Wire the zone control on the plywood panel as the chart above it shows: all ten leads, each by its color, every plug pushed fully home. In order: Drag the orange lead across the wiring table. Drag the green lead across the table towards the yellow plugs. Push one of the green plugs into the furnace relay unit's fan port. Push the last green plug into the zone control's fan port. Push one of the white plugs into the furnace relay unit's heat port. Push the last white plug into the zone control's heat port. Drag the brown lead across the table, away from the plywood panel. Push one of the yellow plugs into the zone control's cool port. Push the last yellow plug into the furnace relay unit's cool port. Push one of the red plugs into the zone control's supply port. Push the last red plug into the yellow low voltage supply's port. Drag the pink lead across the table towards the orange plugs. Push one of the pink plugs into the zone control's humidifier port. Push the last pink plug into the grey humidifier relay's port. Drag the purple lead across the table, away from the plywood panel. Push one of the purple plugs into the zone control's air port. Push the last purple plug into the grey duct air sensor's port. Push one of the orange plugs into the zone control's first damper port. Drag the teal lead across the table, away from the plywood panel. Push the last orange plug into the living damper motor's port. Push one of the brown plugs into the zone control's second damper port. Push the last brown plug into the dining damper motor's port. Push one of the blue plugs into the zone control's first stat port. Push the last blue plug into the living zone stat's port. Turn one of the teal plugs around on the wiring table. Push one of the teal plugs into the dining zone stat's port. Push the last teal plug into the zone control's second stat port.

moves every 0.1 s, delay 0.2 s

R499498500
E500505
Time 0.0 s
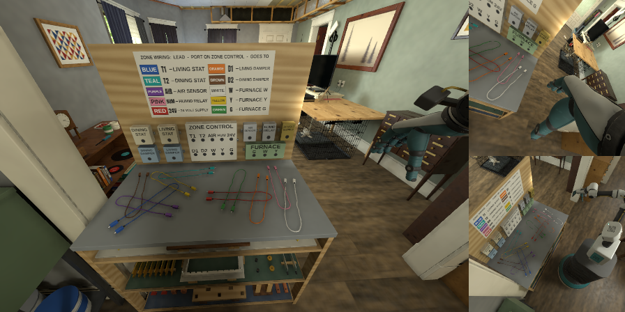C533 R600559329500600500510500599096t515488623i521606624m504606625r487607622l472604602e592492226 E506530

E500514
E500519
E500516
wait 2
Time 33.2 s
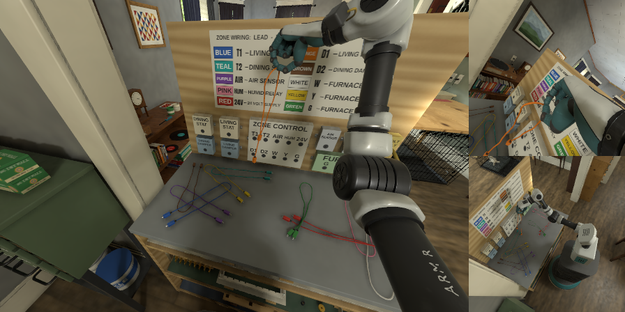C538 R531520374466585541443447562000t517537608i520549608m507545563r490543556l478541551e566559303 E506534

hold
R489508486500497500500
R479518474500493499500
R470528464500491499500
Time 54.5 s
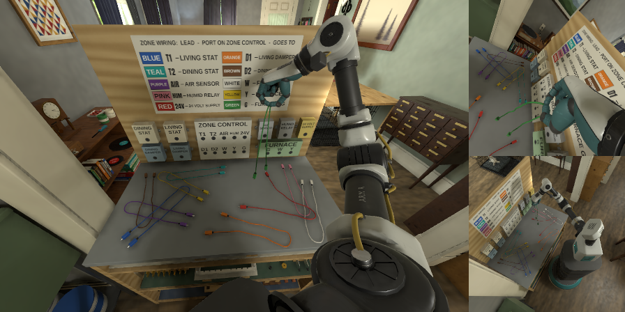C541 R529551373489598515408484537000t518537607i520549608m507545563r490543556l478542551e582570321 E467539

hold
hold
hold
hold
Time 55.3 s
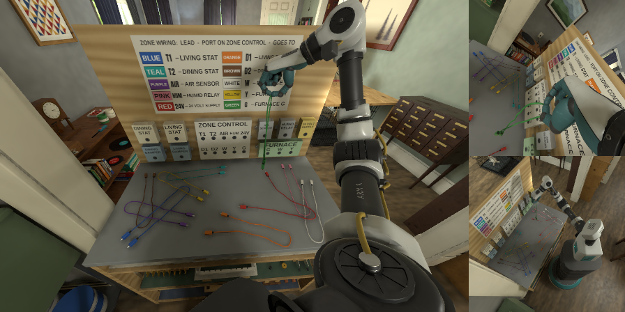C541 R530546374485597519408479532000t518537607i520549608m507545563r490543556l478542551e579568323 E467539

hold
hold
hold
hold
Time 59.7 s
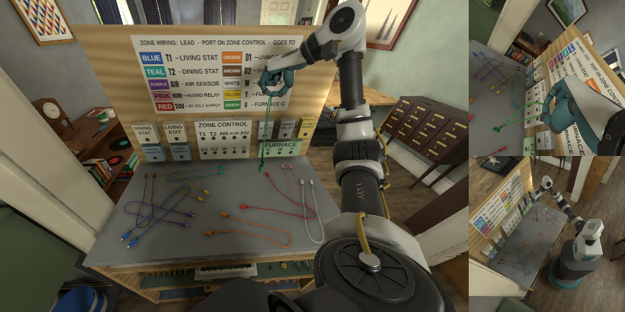C541 R530546374485597519408479532000t518537607i520549608m507545563r490543556l478542551e579568323 E467539

hold
hold
hold
hold
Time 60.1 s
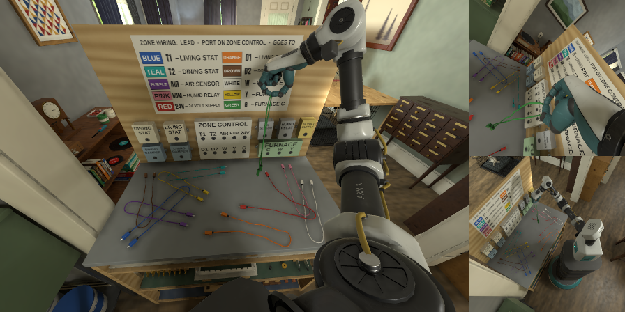C541 R530546374485597519408479532000t518537607i520549608m507545563r490543556l478542551e579568323 E467539

hold
hold
hold
hold
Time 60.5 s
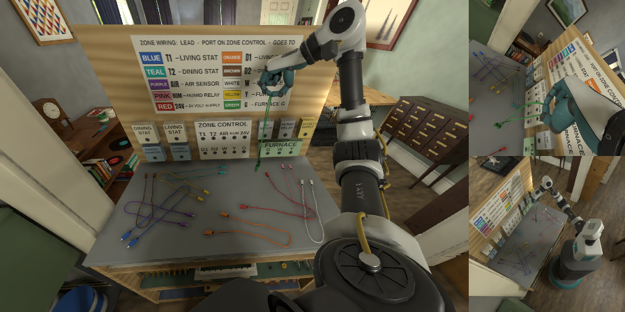C541 R530546374485597519408479532000t518537607i520549608m507545563r490543556l478542551e579568323 E467539

hold
hold
hold
hold
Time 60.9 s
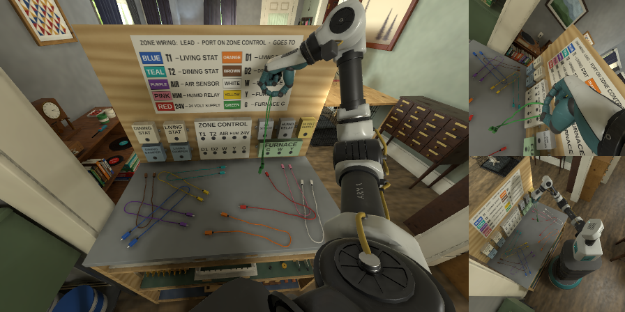C541 R530546374485597519408479532000t518537607i520549608m507545563r490543556l478542551e579568323 E467539

hold
hold
hold
hold
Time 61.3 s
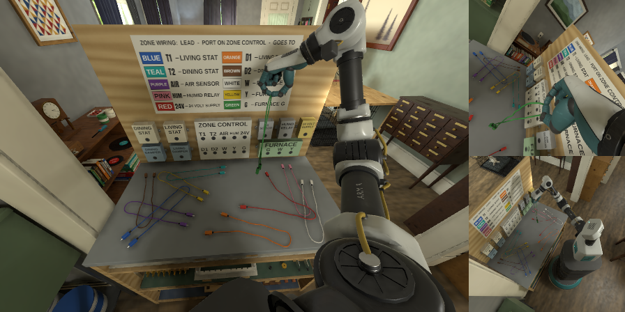C541 R530546374485597519408479532000t518537607i520549608m507545563r490543556l478542551e579568323 E467539

hold
hold
hold
hold
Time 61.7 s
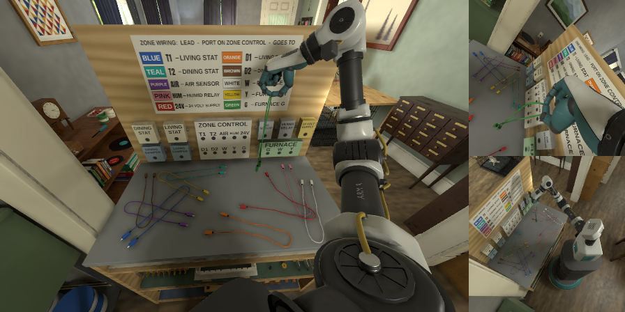C541 R530546374485597519408479532000t518537607i520549608m507545563r490543556l478542551e579568323 E467539

hold
hold
hold
hold
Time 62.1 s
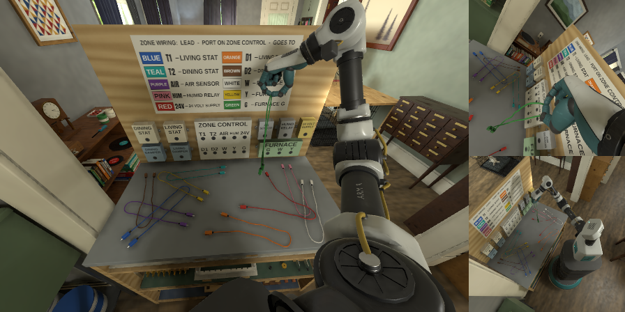C541 R530546374485597519408479532000t518537607i520549608m507545563r490543556l478542551e579568323 E467539

hold
hold
hold
hold
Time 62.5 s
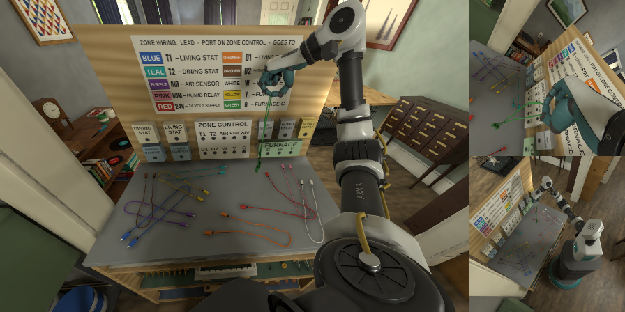C541 R530546374485597519408479532000t518537607i520549608m507545563r490543556l478542551e579568323 E467539

hold
hold
hold
hold
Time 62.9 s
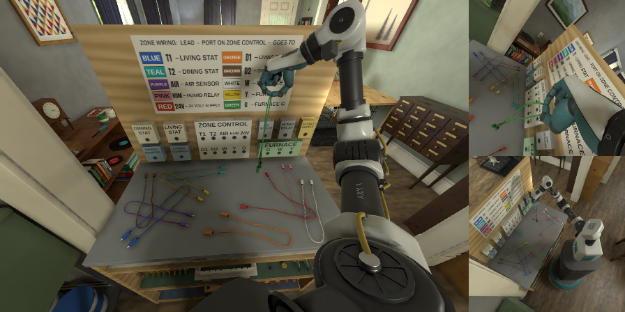C541 R530546374485597519408479532000t518537607i520549608m507545563r490543556l478542551e579568323 E467539

hold
hold
hold
hold
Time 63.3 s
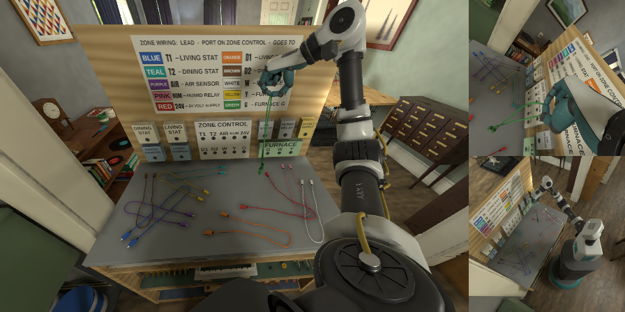C541 R530546374485597519408479532000t518537607i520549608m507545563r490543556l478542551e579568323 E467539

hold
hold
hold
hold
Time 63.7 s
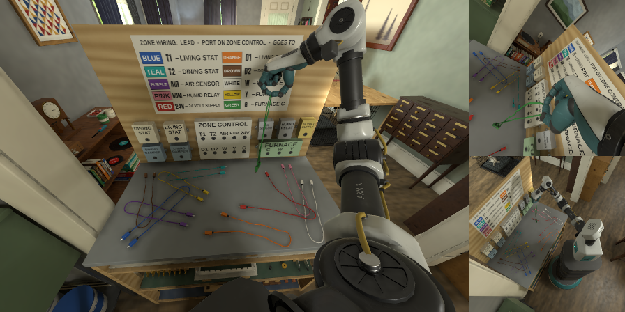C541 R530546374485597519408479532000t518537607i520549608m507545563r490543556l478542551e579568323 E467539

hold
hold
hold
hold
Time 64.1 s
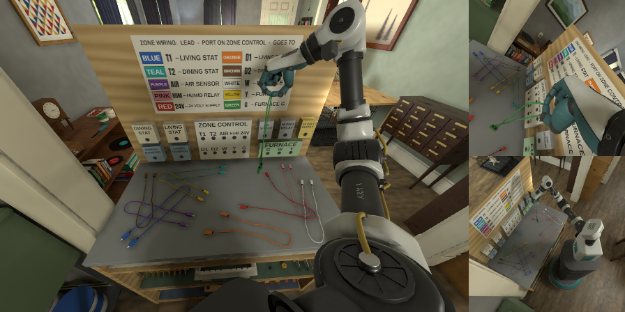C541 R530546374485597519408479532000t518537607i520549608m507545563r490543556l478542551e579568323 E467539

hold
hold
hold
hold
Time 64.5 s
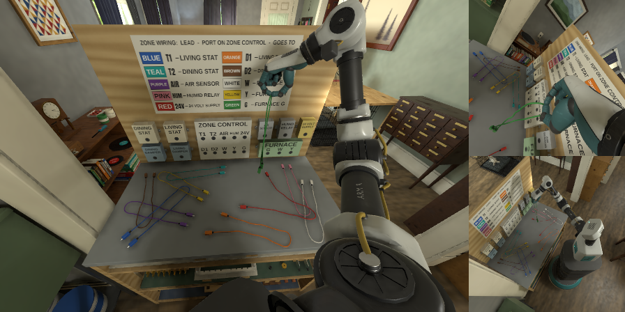C541 R530546374485597519408479532000t518537607i520549608m507545563r490543556l478542551e579568323 E467539

hold
hold
hold
hold
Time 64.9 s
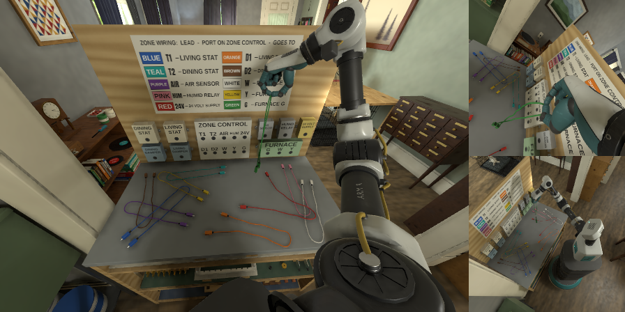C541 R530546374485597519408479532000t518537607i520549608m507545563r490543556l478542551e579568323 E467539

hold
hold
hold
hold
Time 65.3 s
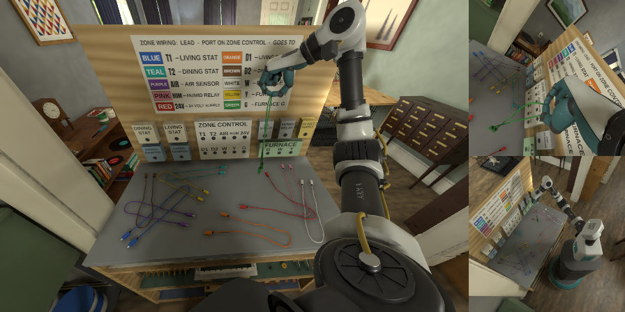C541 R530546374485597519408479532000t518537607i520549608m507545563r490543556l478542551e579568323 E467539

hold
hold
hold
hold
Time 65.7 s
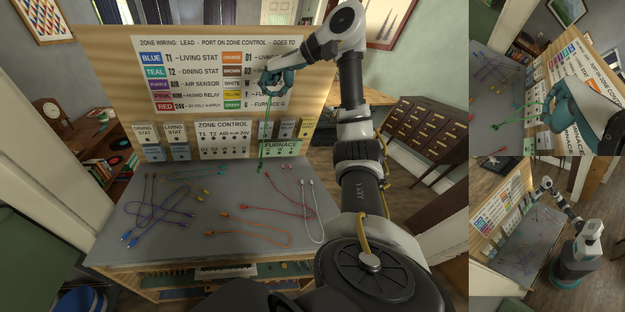C541 R530546374485597519408479532000t518537607i520549608m507545563r490543556l478542551e579568323 E467539

hold
hold
hold
hold
